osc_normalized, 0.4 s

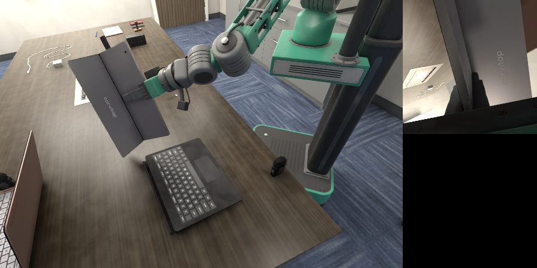R 542 581 217, 89 17 -43, -6 97 25, 8. Camera 108 988 570, 32 -64 -70, -92 -38 -7

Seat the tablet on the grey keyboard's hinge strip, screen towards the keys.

[-0.187, 0.194, 0.009, 0.200, 0.409, -0.036, 1.00]
